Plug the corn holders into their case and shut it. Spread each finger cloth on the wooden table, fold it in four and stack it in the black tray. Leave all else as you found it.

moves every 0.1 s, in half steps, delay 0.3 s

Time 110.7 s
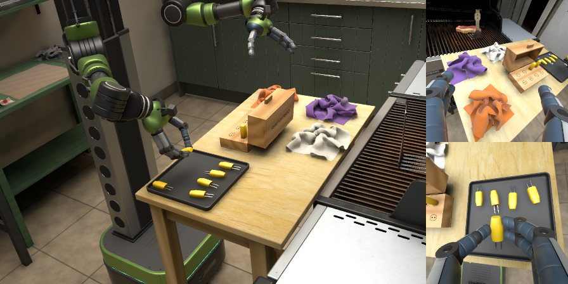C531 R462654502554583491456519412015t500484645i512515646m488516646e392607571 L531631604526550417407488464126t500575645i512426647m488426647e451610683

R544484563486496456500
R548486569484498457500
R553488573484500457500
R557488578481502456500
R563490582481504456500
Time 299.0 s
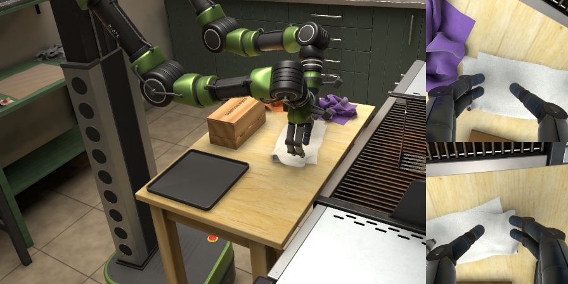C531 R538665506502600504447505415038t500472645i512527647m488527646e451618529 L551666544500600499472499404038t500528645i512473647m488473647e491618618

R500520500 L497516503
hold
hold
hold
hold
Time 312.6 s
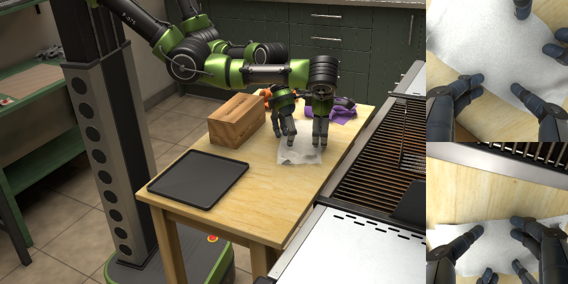C531 R555671527497600502474501404039t500471645i512528646m488527646e469606533 L531671533503600499525499403040t500529645i512472646m488472646e474625620

Rt500505500m500496500 Lt500495500i500504500m500504500
Rt500505500i500496500m500496500 Lt500495500i500504500m500504500
Rt500505500m500496500 Lt500495500i500504500m500504500
Rt500505500i500496500m500496500 Lt500495500i500504500m500504500
Rt500505500m500496500 Lt500495500i500504500m500504500
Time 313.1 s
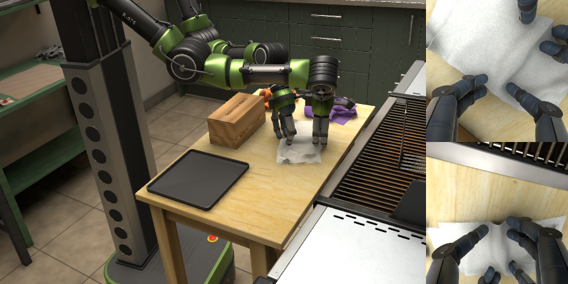C531 R555671527497600502474501404025t500479645i512522646m488521646e469606533 L531671533503600499525498403027t500522645i512478646m488478646e474625620

Rt500505500i500496500m500496500 Lt500495500i500504500m500504500
Rt500505500m500496500 Lt500495500i500504500m500504500
Rt500505500i500496500m500496500 Lt500495500i500504500m500504500
Rt500505500m500495500 Lt500495500i500504500m500504500
Rt500505500i500496501m500495500 Lt500495500i500505500m500504500
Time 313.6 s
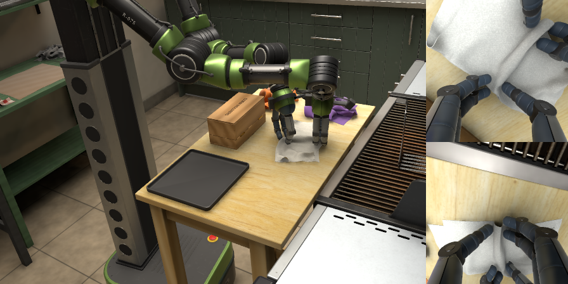C531 R555671527497600502474501404012t500487645i512516646m488515646e469606533 L531671533503600499525498403013t500514645i512484646m488484646e474625620

Rt500506500i500496501m500494500 Lt500495500i500505500m500504500
Rt500501499i500495500m500493499 Lt500494500i500505500m500504500
Rt500500499i500494500m500497499 Lt500494499i500505500m500505500
Ri500494499 L499502503500500500500t500499499i500506500m500505500
Ri500494500 Li500506499m500506499
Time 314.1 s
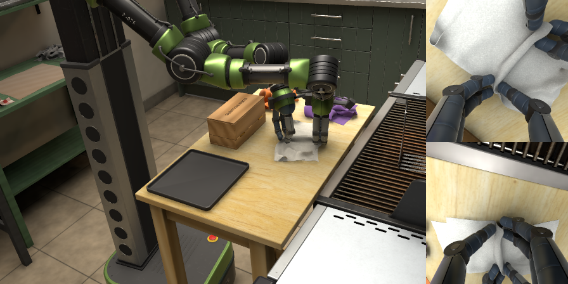C531 R555671527497600502474501404006t500491646i512513647m488514648e469606533 L531671533503600499525498403004t500509646i512489647m488489646e474625620

Ri500494500 Li500506499m500507499
Ri500495500 L498502501i500506499
Rt500505498i500496498m500496498 Lt500499500m500506500
Rt500518491i500487493m500485494 Li500502499m500505499
Rt500528483i500479487m500477489 Lt500487494i500510495m500511495
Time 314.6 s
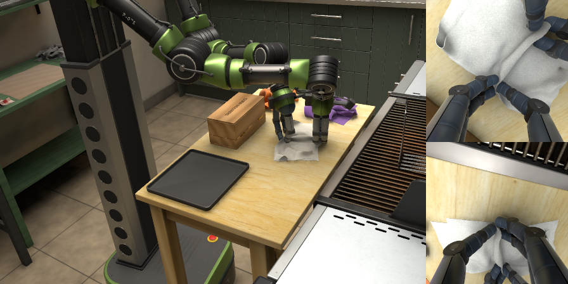C531 R555671527497600502474501404000t500491645i512505647m488511647e469606533 L531671533503600499525498403000t500509646i512495647m488492647e474625620

Rt500530479i500475484m500476487 Lt500474485i500519489m500520488
Rt500528481 Lt500466477i500527484m500527483
Ri500476485
hold
hold
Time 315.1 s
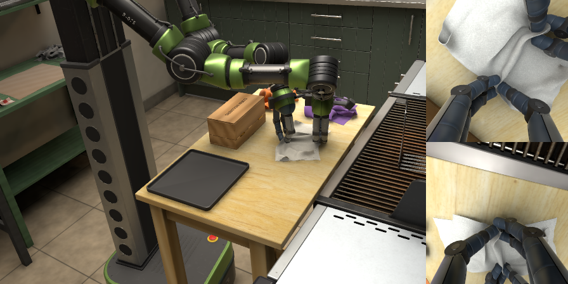C531 R555671527497600502474501404000t500495643i512503646m488507645e469606533 L531671533503600499525498403000t500509646i512497647m488495647e474625620

R498486501 L495488504500502500500
R496472499500502500500 L495476504499504498500
R493458498498504501500 L493460504499508496500
R491450499497506499500 L491452505499510496500
R491446497497508499500 L490446503499512496500
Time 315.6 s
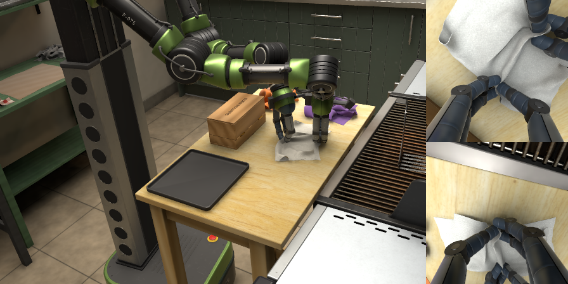C531 R555670527497600502474501404000t500496643i512502646m488507645e469606533 L531670533504600499525498403000t500508645i512497646m488496646e474625620

R488444496497508499500 L489444504499512496500
R487444494497508499500 L488444502499512496500
R485444494497508499500 L486446502499512496500
R483444493499510498500 L484444503498514494500
R480442492499512498500 L482442502498516494500
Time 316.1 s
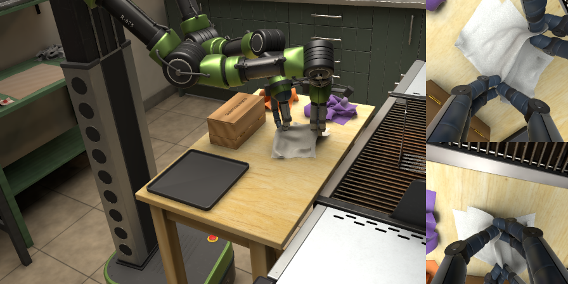C531 R553660526498600501469500405000t500496643i512502646m488507645e466608534 L530660533507600498518496402000t500508645i512497646m488496646e474625621

R478438490499512496500 L480440502498518494500
R476436491499512496500 L479438501498518494500
R479442492499512496500 L482444502500516494500
R481452494499510496500 L484452501501512496500
R488468496 L490470501499508498500
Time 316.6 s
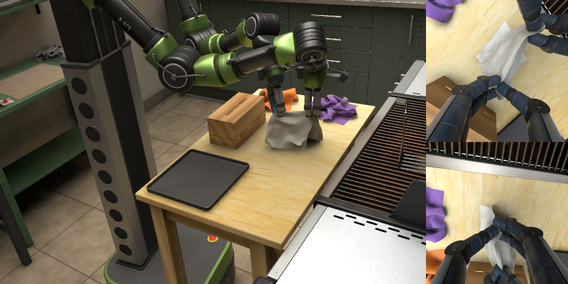C531 R550649524500600500463500407000t500496643i512502646m488507645e463611534 L527649533510599495507494400000t500508645i512497646m488496646e473625620

R493482498 L494484502
hold
L497498503500500500500
hold
hold
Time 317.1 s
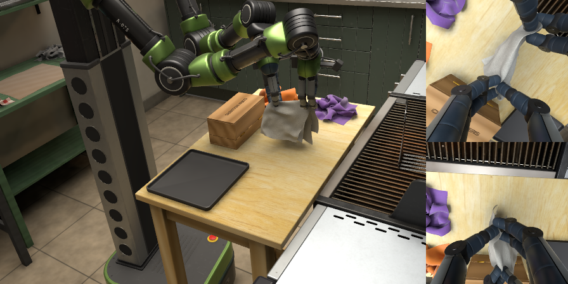C531 R547641523502600499458500409000t500496643i512502646m488507645e461613533 L525641533512599494499494400000t500508645i512497646m488496646e474624619

hold
hold
hold
hold
hold
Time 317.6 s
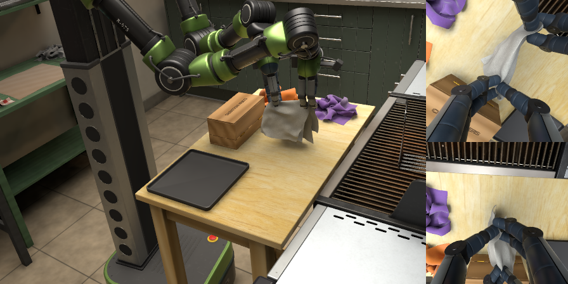C531 R547641523502600499458500409000t500496643i512502646m488507645e461613533 L525641533512599494499494400000t500508645i512497646m488496646e474624619

hold
hold
hold
hold
hold
